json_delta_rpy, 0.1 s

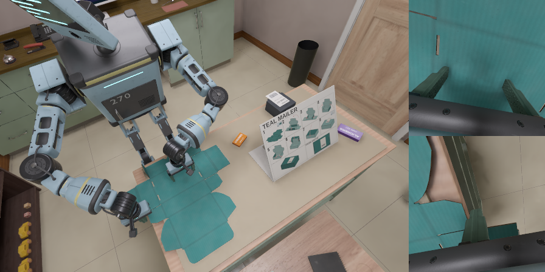R 561 -201 18, 0 1 -100, -4 -100 -1, 0. L 461 45 23, 0 0 -100, -2 -100 0, 99. Base. Camera 948 -18 917, -56 24 -79, 50 86 -10

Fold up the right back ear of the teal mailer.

{"right": {"position": {"x": 0.8, "y": 3.5, "z": -1.3}}, "left": {"grip": 0.91}}
